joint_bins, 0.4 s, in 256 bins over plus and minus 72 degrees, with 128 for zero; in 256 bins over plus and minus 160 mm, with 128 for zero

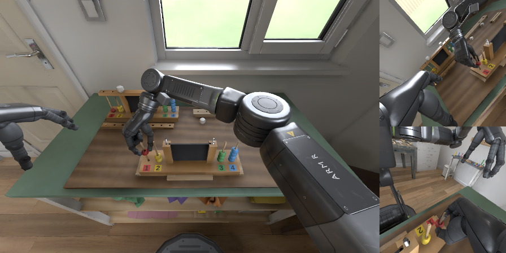R joints 100 -9 -91 52 134 -85 -54, 415 155 102, -32 -16 -93, -50 86 2, 9, tips 15 29 124, 15 62 125, 7 45 64, -10 43 57, -22 41 52. L joints 113 93 -69 133 97 -83 28, 356 334 222, 0 0 -100, -97 26 0, 96, tips 15 12 123, 21 -106 124, 4 -106 125, -13 -107 122, -28 -104 102. Torso joints 184. Base. Head 0 37. Camera 160 3 486, 69 0 -72, 0 -100 0

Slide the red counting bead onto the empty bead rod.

122 128 125 127 125 132 124 0 128 128 128 128 128 128 128 128 128 128 128 128 128 128 128 128 128 128 128 128 128 128 255 128 128 128 128 128 128 128 128 128 128 128 128 128 128 128 128 128 128 128 128 128
